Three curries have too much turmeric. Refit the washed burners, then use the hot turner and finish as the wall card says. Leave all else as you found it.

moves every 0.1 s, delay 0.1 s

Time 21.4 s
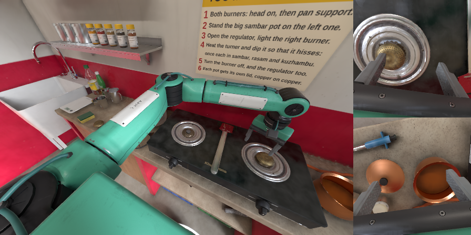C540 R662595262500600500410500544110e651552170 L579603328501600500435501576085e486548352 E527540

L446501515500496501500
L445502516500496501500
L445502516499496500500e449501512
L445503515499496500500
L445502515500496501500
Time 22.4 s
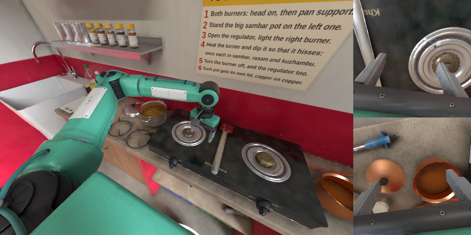C540 R662595262500600500410500545110e652552170 L522605344500600500425500566085e427550359 E527540

L446502516500496501500e446503486
L446502516500496501500
L446501515500496500500
L446502515500496500500
L446502515500496501500
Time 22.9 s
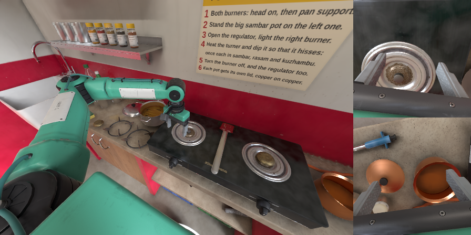C540 R663595262500600500410500545110e652553170 L494606352501600500421501561085e398553348 E527540

L447501515500496501500
L447501515500496501500e456504469
L446501515500496500500e461501467
L447502515500496500500
L446502516500496500500
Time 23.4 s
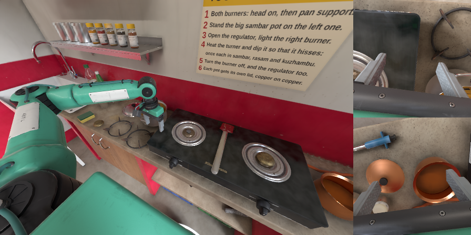C540 R663595262500600500410500545110e652553170 L465607360501600500416501555085e375556330 E527540

L446502515500496501500
L447501515500496501500
L447501515501496501500
L446501515501496501500
L447501515500496500500
